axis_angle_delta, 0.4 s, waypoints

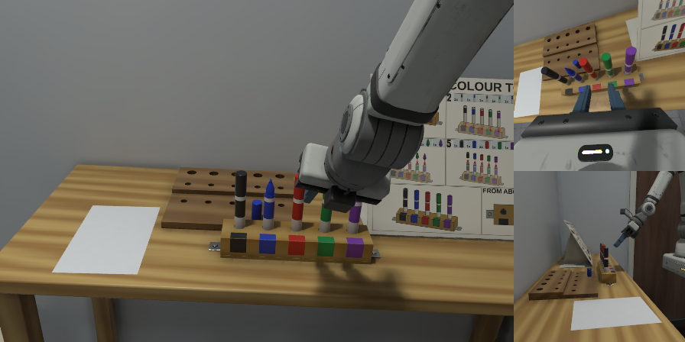R 524 82 140, 68 7 -73, -9 -98 -18, 31. Base. Camera -69 219 463, 90 -6 -43, -4 -100 4

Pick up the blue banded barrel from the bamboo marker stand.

position: 2.4 4.6 -3.9; rotation: -0.24 -0.97 -0.07 24.7
base: 0.0 0.0 0.0
